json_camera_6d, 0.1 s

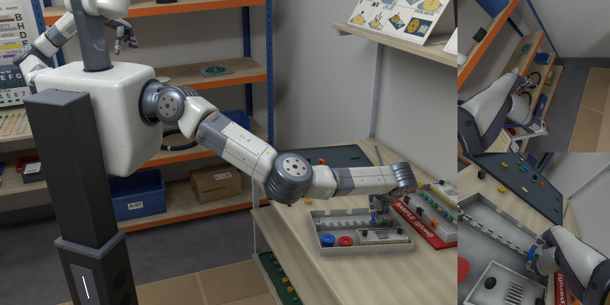R 447 199 1294, 6 90 44, 0 -44 90, 12, tips 16 28 124, 16 66 125, 7 45 62, -10 43 56, -22 42 51. L -407 -413 1689, 6 90 44, -41 42 -81, 96, tips 15 12 123, 21 -106 124, 4 -106 125, -13 -107 122, -28 -104 102. Base. Camera 814, -6 -90 -44
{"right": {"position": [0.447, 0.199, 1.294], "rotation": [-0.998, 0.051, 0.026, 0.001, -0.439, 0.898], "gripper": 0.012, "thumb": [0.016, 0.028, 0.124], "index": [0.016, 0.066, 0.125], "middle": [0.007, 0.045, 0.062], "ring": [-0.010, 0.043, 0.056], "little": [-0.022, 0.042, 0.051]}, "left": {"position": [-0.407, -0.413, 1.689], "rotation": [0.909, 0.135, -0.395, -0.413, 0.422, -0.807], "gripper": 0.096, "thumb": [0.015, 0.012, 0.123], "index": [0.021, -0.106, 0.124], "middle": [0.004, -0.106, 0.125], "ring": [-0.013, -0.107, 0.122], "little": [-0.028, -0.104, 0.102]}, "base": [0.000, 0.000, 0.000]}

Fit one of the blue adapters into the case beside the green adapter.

{"right": {"position": [0.447, 0.204, 1.296], "rotation": [-0.998, 0.050, 0.026, 0.001, -0.439, 0.899], "gripper": 0.000, "thumb": [0.017, 0.041, 0.120], "index": [0.018, 0.052, 0.121], "middle": [0.007, 0.044, 0.063], "ring": [-0.010, 0.044, 0.056], "little": [-0.022, 0.042, 0.050]}, "left": {"position": [-0.406, -0.413, 1.689], "rotation": [0.909, 0.135, -0.395, -0.414, 0.422, -0.807], "gripper": 0.096, "thumb": [0.015, 0.012, 0.123], "index": [0.021, -0.106, 0.124], "middle": [0.004, -0.106, 0.125], "ring": [-0.013, -0.107, 0.122], "little": [-0.028, -0.104, 0.102]}, "base": [0.000, 0.000, 0.000]}
